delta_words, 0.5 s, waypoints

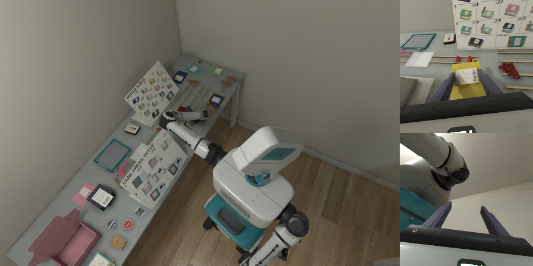R 393 1237 253, 16 -89 42, 98 12 -13, 90. L -237 1392 960, -72 65 23, 31 0 95, 71. Base. Camera 1487, -5 85 53, 100 6 0

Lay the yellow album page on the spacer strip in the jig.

R right 0 L right 27 up 30 away 131 cw 35 close 10 B500500500
